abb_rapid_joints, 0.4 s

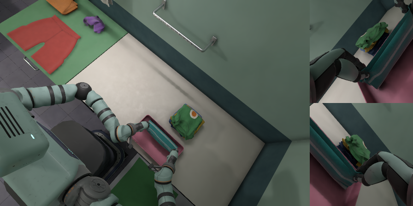R joints 37 105 -76 128 -18 -35 132, 409 -398 86, 31 3 -95, 95 9 31, 0, tips 14 30 105, 18 40 105, 4 37 103. L joints 68 0 -77 90 34 -102 114, 419 -197 86, 29 -11 -95, -89 33 -31, 0, tips 14 -30 105, 18 -42 105, 4 -38 104. Torso joints 225. Base. Camera 266 -272 1037, 29 13 -95, 65 -75 10
T_ROB_R: MoveAbsJ [37.3,105.0,-75.5,127.9,-17.8,-35.3,131.5], vmax, fine, tool0;
T_ROB_R: g_MoveTo 0.0;
T_ROB_R: Set_thumb [13.7,29.8,104.8];
T_ROB_R: Set_index [18.4,40.3,105.0];
T_ROB_R: Set_middle [4.0,37.1,103.2];
T_ROB_L: MoveAbsJ [68.5,-0.2,-77.0,90.5,33.8,-101.7,113.8], vmax, fine, tool0;
T_ROB_L: g_MoveTo 0.0;
T_ROB_L: Set_thumb [14.0,-30.3,105.0];
T_ROB_L: Set_index [18.3,-42.0,105.5];
T_ROB_L: Set_middle [3.9,-38.3,103.8];
Set_torso [225.4];
Set_base [0.0,0.0,0.0];

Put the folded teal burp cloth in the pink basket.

T_ROB_R: MoveAbsJ [36.5,105.2,-77.2,128.9,-15.0,-34.8,128.1], vmax, fine, tool0;
T_ROB_R: g_MoveTo 0.2;
T_ROB_R: Set_thumb [18.5,67.0,83.8];
T_ROB_R: Set_index [13.5,15.9,89.5];
T_ROB_R: Set_middle [4.6,28.8,97.6];
T_ROB_L: MoveAbsJ [67.1,-1.2,-77.9,90.9,37.2,-103.7,114.4], vmax, fine, tool0;
T_ROB_L: Set_thumb [18.6,-67.4,82.4];
T_ROB_L: Set_index [14.0,-15.5,89.3];
T_ROB_L: Set_middle [4.4,-28.8,97.5];
